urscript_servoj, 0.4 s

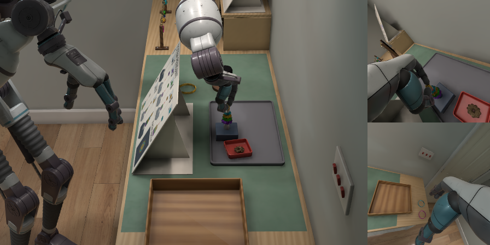R joints 103 58 -46 108 -113 96 -141, 729 -329 419, 0 0 -100, 100 0 0, 119, tips 21 -14 152, 30 130 154, 6 130 155. L joints 127 32 -119 87 82 -100 150, 782 263 115, 0 0 -100, 12 -99 0, 1, tips 24 -42 133, 27 -73 135, 9 -54 86. Torso joints 451. Base. Camera 1518 -1173 1150, -44 70 -56, 85 52 -2
servoj([1.8037, 1.0072, -0.8041, 1.8841, -1.9768, 1.6825, -2.4601]) # right
rq_move(0) # right
set_thumb([0.021, -0.014, 0.152]) # right
set_index([0.030, 0.130, 0.154]) # right
set_middle([0.006, 0.130, 0.155]) # right
servoj([2.2184, 0.5642, -2.0725, 1.5266, 1.4268, -1.7442, 2.6104]) # left
rq_move(253) # left
set_thumb([0.024, -0.042, 0.133]) # left
set_index([0.027, -0.073, 0.135]) # left
set_middle([0.009, -0.054, 0.086]) # left
set_torso([0.451])
set_base([0.000, 0.000, 0.0000])

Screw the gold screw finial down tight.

servoj([1.8091, 1.0040, -0.8036, 1.8806, -1.9773, 1.6857, -2.4618]) # right
servoj([2.3185, 0.7504, -2.1700, 1.8151, 1.0306, -1.3092, 1.9420]) # left
rq_move(255) # left
set_thumb([0.025, -0.048, 0.131]) # left
set_index([0.028, -0.067, 0.133]) # left
set_middle([0.009, -0.054, 0.081]) # left
set_torso([0.449])
set_base([0.000, 0.000, -0.0002])
